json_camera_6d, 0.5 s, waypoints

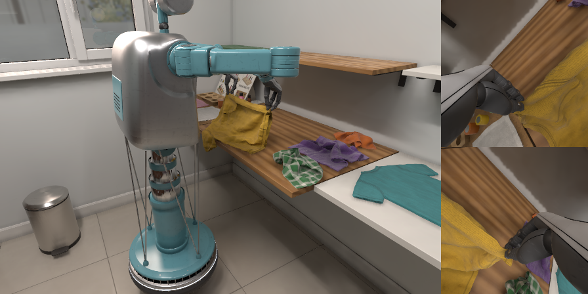R 221 -178 1238, -12 94 33, 86 -7 50, 0, tips 15 39 125, 22 49 125, 4 50 125. L 48 -299 1515, -13 93 34, -88 4 -46, 0, tips 15 -40 125, 22 -52 126, 6 -51 126. Base. Camera 1328, -2 -91 -41
{"right": {"position": [0.221, -0.178, 1.238], "rotation": [-0.494, -0.345, 0.798, 0.861, -0.068, 0.503], "gripper": 0.000, "thumb": [0.015, 0.039, 0.125], "index": [0.022, 0.049, 0.125], "middle": [0.004, 0.050, 0.125]}, "left": {"position": [0.048, -0.299, 1.515], "rotation": [0.447, 0.359, -0.819, -0.885, 0.045, -0.464], "gripper": 0.000, "thumb": [0.015, -0.040, 0.125], "index": [0.022, -0.052, 0.126], "middle": [0.006, -0.051, 0.126]}, "base": [0.000, 0.000, 0.000]}

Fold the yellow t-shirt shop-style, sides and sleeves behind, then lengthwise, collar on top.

{"right": {"position": [0.272, -0.152, 1.281], "rotation": [-0.495, -0.350, 0.795, 0.869, -0.170, 0.466], "gripper": 0.000, "thumb": [0.021, 0.079, 0.103], "index": [0.018, 0.022, 0.111], "middle": [0.005, 0.037, 0.118]}, "left": {"position": [0.100, -0.272, 1.558], "rotation": [0.449, 0.359, -0.818, -0.893, 0.146, -0.426], "gripper": 0.000, "thumb": [0.020, -0.081, 0.103], "index": [0.018, -0.026, 0.112], "middle": [0.005, -0.037, 0.117]}, "base": [0.000, 0.000, 0.000]}
